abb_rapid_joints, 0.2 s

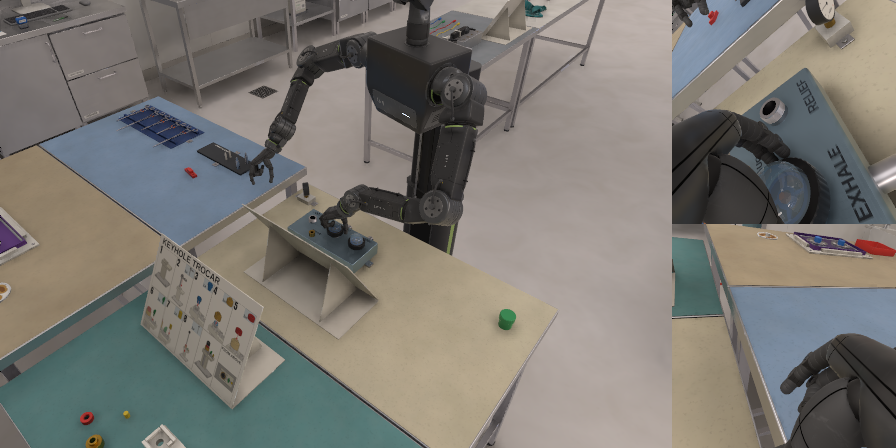R joints -2 70 -38 109 8 -30 107, 439 -331 161, 22 41 -88, 88 -47 0, 32, tips 13 8 104, 13 70 105, 5 37 62, -8 34 55, -18 33 50. L joints 32 26 -87 98 25 -42 16, 323 -45 71, -2 1 -100, -39 92 2, 65, tips 12 0 104, 19 -78 106, 6 -78 106, -8 -34 55, -18 -33 50. Torso joints 923. Base. Camera 1054 987 1154, -44 -62 -64, -81 59 -2
T_ROB_R: MoveAbsJ [-2.0,70.0,-37.9,109.4,7.5,-30.4,106.5], vmax, fine, tool0;
T_ROB_R: g_MoveTo 32.4;
T_ROB_R: Set_thumb [13.1,8.5,104.3];
T_ROB_R: Set_index [12.6,70.0,105.4];
T_ROB_R: Set_middle [5.4,36.8,62.0];
T_ROB_R: Set_ring [-8.1,34.2,55.2];
T_ROB_R: Set_little [-18.3,32.6,49.7];
T_ROB_L: MoveAbsJ [31.6,25.7,-86.5,98.4,25.5,-41.8,15.9], vmax, fine, tool0;
T_ROB_L: g_MoveTo 65.1;
T_ROB_L: Set_thumb [12.4,-0.4,104.4];
T_ROB_L: Set_index [19.5,-78.4,105.5];
T_ROB_L: Set_middle [5.6,-77.9,105.6];
T_ROB_L: Set_ring [-8.2,-34.0,55.3];
T_ROB_L: Set_little [-18.0,-32.8,49.7];
Set_torso [922.7];
Set_base [0.0,0.0,0.0];

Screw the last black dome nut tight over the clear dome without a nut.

T_ROB_R: MoveAbsJ [-1.9,69.9,-38.0,109.2,7.7,-30.4,106.3], vmax, fine, tool0;
T_ROB_R: Set_thumb [13.1,8.1,104.4];
T_ROB_R: Set_index [12.6,70.6,105.4];
T_ROB_R: Set_middle [5.4,36.8,62.1];
T_ROB_R: Set_ring [-8.2,34.2,55.3];
T_ROB_R: Set_little [-18.1,32.9,49.2];
T_ROB_L: MoveAbsJ [13.4,20.4,-71.8,101.1,-5.4,-57.0,43.4], vmax, fine, tool0;
T_ROB_L: Set_thumb [12.4,-0.6,104.4];
T_ROB_L: Set_index [19.5,-78.2,105.6];
T_ROB_L: Set_middle [5.6,-77.8,105.6];
T_ROB_L: Set_ring [-8.2,-34.2,55.4];
T_ROB_L: Set_little [-17.9,-32.8,49.8];
Set_base [0.0,0.1,0.0];
